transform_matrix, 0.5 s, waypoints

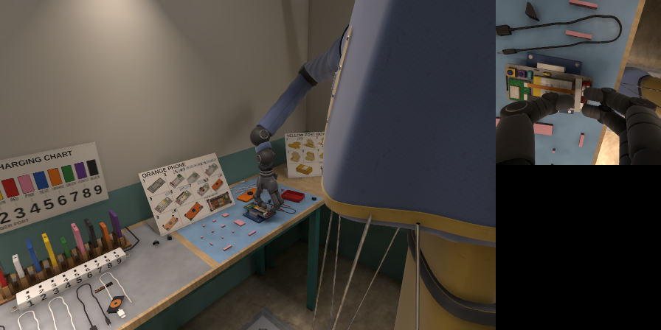R 434 -443 52, -1 -2 -100, -92 39 0, 12, tips 0 -18 159, 15 17 160, -15 16 161. Base. Camera 155 648 676, 30 -89 -33, -95 -30 -5
matrix: -0.386 -0.922 -0.008 0.434 -0.922 0.386 -0.022 -0.443 0.023 -0.001 -1.000 0.052; gripper: 0.012; thumb: 0.000 -0.018 0.159; index: 0.015 0.017 0.160; middle: -0.015 0.016 0.161
base: 0.000 0.000 0.000

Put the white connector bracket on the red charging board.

matrix: -0.378 -0.926 -0.009 0.434 -0.925 0.378 -0.021 -0.443 0.023 0.000 -1.000 0.041; thumb: 0.000 -0.017 0.159; middle: -0.015 0.017 0.161
